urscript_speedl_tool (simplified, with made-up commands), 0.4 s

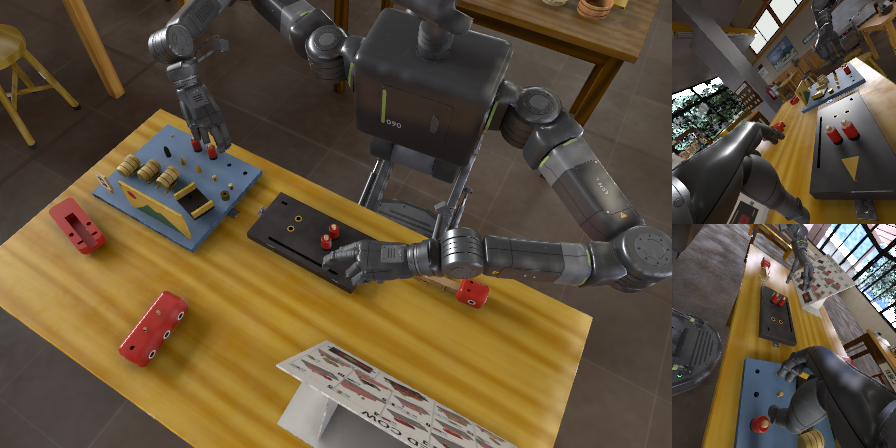R -268 809 772, 1 100 -1, 53 -1 -85, 42, tips 15 19 124, 24 75 125, 6 75 125, -10 40 66, -21 39 60. L 47 820 432, -43 90 5, 90 43 -10, 96, tips 15 12 123, 23 -106 124, 6 -106 125, -10 -40 66, -21 -39 60. Base. Camera 900, 1 83 55, 100 -1 0

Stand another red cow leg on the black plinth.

right: speedl(in_tool([-0.028, -0.080, 0.063, 0.00, 0.00, 0.27]), a=5)
right: rq_move(144)
right: set_thumb([0.000, 0.000, 0.000])
right: set_index([0.000, 0.000, 0.000])
right: set_middle([0.000, 0.000, 0.000])
right: set_ring([0.000, 0.000, 0.000])
right: set_little([0.000, 0.000, 0.000])
left: speedl(in_tool([0.001, -0.001, 0.000, 0.00, 0.00, 0.00]), a=5)
left: rq_move(0)
left: set_thumb([0.000, 0.000, 0.000])
left: set_index([0.000, 0.000, 0.000])
left: set_middle([0.000, 0.000, 0.000])
left: set_ring([0.000, 0.000, 0.000])
left: set_little([0.000, 0.000, 0.000])
set_base([0.000, 0.000, 0.000])
